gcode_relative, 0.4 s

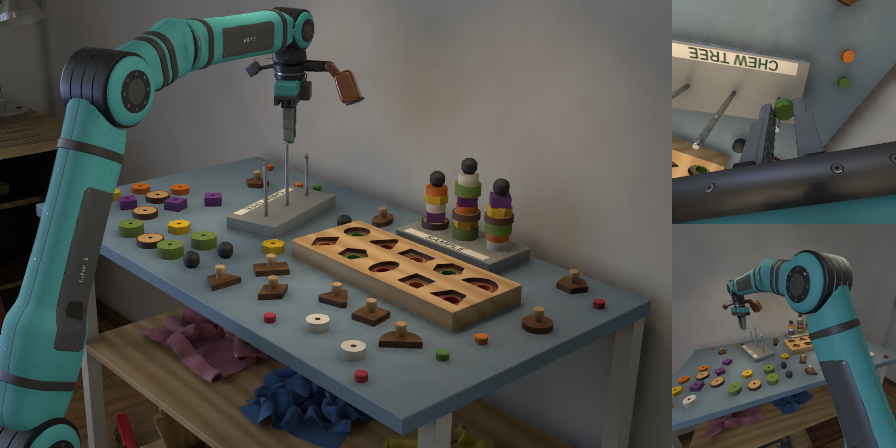R 648 544 979, 0 1 -100, 44 90 0, 19. Camera 119 -1397 1512, 29 89 -34, 95 -31 1

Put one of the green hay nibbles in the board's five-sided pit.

G91 G1 X25.4 Y-91.6 Z12.2 A-0.2 B-0.4 C-9.3 S15.9
